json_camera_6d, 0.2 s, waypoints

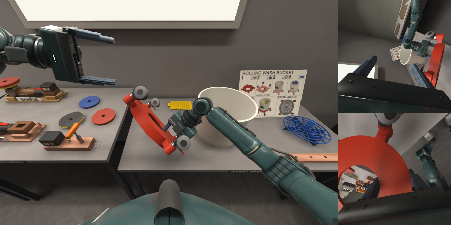R -5 118 538, -60 68 42, 63 73 -27, 73. L -152 -127 325, 96 6 28, -23 76 60, 95. Base. Head 0 42. Camera 629, 0 -74 -67
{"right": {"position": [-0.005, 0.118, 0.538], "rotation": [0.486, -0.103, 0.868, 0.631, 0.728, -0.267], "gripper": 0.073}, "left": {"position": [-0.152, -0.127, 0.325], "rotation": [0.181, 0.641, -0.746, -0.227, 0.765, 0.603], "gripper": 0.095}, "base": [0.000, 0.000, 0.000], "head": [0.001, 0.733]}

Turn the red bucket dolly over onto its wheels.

{"right": {"position": [-0.005, 0.124, 0.517], "rotation": [0.431, 0.025, 0.902, 0.554, 0.782, -0.286], "gripper": 0.063}, "left": {"position": [-0.122, -0.127, 0.325], "rotation": [0.205, 0.634, -0.745, -0.157, 0.773, 0.615], "gripper": 0.095}, "base": [0.000, 0.000, 0.000], "head": [-0.001, 0.718]}
